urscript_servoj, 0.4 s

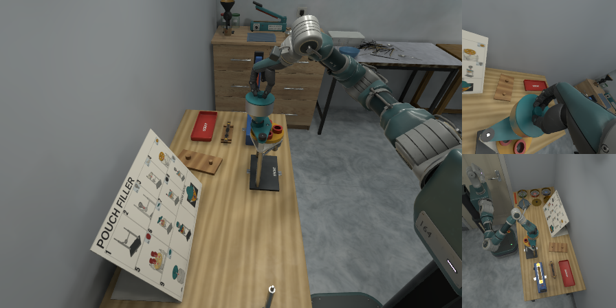R joints 136 96 -100 116 -114 104 -125, 393 -484 358, 3 -1 -100, 70 -71 3, 13, tips 14 35 124, 24 64 125, 6 64 125, -10 43 55, -22 42 51. Torso joints 634. Base. Camera 516 251 734, -3 -76 -65, -100 3 0
servoj([2.3665, 1.6698, -1.7491, 2.0233, -1.9904, 1.8115, -2.1895])
rq_move(219)
set_thumb([0.014, 0.035, 0.124])
set_index([0.024, 0.064, 0.125])
set_middle([0.006, 0.064, 0.125])
set_ring([-0.010, 0.043, 0.055])
set_little([-0.022, 0.042, 0.051])
set_torso([0.634])
set_base([0.000, 0.000, 0.0000])

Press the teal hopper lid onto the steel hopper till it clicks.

servoj([2.3544, 1.6810, -1.7550, 2.0292, -1.9982, 1.7953, -2.1877])
rq_move(255)
set_thumb([0.016, 0.054, 0.117])
set_index([0.022, 0.054, 0.122])
set_middle([0.005, 0.055, 0.122])
